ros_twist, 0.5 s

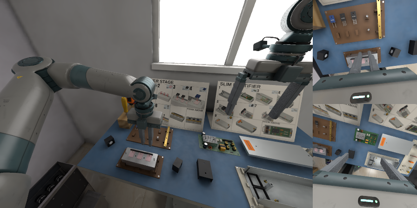R 473 -262 272, 0 0 -100, 0 -100 0, 128. L 446 101 87, -1 0 -100, -10 -100 0, 24. Base. Camera 143 12 483, 84 13 -52, 15 -99 0

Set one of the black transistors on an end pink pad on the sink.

right_twist: {linear: {x: 0.001, y: 0.000, z: 0.000}, angular: {x: 0.00, y: 0.00, z: 0.00}}
right_gripper: {position: 0.128}
left_twist: {linear: {x: 0.199, y: 0.066, z: -0.026}, angular: {x: 0.00, y: 0.00, z: -0.02}}
left_gripper: {position: 0.030}
cmd_vel: {linear: {x: 0.000, y: 0.000}, angular: {z: 0.000}}
